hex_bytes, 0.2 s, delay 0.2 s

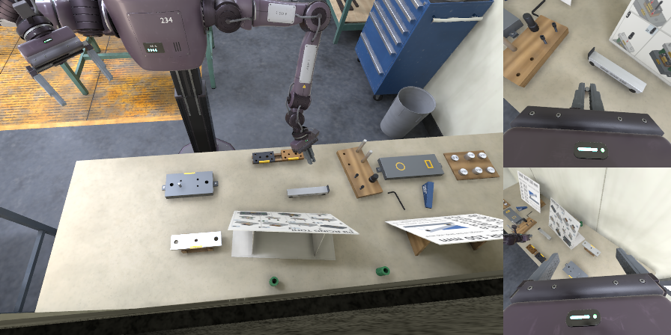R -387 444 453, 54 66 -52, -65 -7 -76, 110. L 281 968 561, 43 74 -51, -78 3 -62, 9. Base. Camera 1922, 1 88 48, 100 -2 0

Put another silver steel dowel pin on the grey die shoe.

7FD8037FE80080080000075FA537496C27CD92CFFF800800800
